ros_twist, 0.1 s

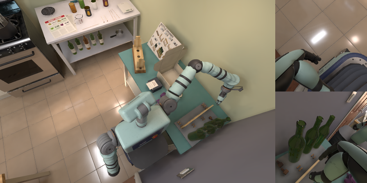R -103 -636 1107, -20 -24 -95, -31 93 -17, 21, tips 12 16 105, 13 63 106, 6 36 62. L 32 267 468, 15 -77 -62, -1 -63 78, 81, tips 13 10 103, 18 -89 104, 3 -90 105. Base. Camera -92 134 2036, 36 -25 -90, -49 -87 4

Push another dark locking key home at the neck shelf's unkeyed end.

right_twist: {linear: {x: -0.029, y: -0.065, z: -0.223}, angular: {x: 0.00, y: 0.00, z: 0.00}}
right_gripper: {position: 0.021}
right_thumb: {thumb_x: 0.000, thumb_y: 0.000, thumb_z: 0.000}
right_index: {index_x: 0.000, index_y: 0.000, index_z: 0.000}
right_middle: {middle_x: 0.000, middle_y: 0.000, middle_z: 0.000}
left_twist: {linear: {x: 0.000, y: 0.000, z: 0.000}, angular: {x: 0.00, y: 0.00, z: 0.00}}
left_gripper: {position: 0.081}
left_thumb: {thumb_x: 0.000, thumb_y: 0.000, thumb_z: 0.000}
left_index: {index_x: 0.000, index_y: 0.000, index_z: 0.000}
left_middle: {middle_x: 0.000, middle_y: 0.000, middle_z: 0.000}
cmd_vel: {linear: {x: 0.000, y: 0.000}, angular: {z: 0.00}}
